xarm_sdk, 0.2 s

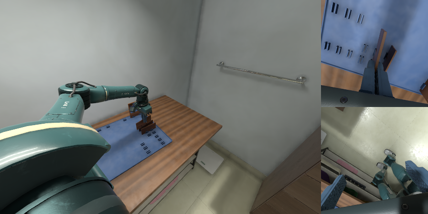R 370 -278 420, -1 -1 -100, -76 -65 1, 110. L 469 505 136, 0 0 -100, 9 100 1, 3. Base. Head 40 34. Camera 97 57 623, 63 53 -56, 64 -77 0
right.set_servo_cartesian([370.1, -278.2, 419.8, 179.5, 0.0, -49.8])
right.set_gripper_position(850)
left.set_servo_cartesian([468.5, 504.8, 135.8, 179.7, 0.2, 175.1])
left.set_gripper_position(22)
base.move(0.0, 0.0, 0.0)
head.move(40.0, 34.0)

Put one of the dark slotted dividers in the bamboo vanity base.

right.set_servo_cartesian([370.0, -278.0, 419.9, 179.5, -0.1, -49.8])
left.set_servo_cartesian([432.2, 543.6, 143.8, 180.0, -0.2, 185.6])
left.set_gripper_position(1)
base.move(-0.1, 0.0, 0.0)
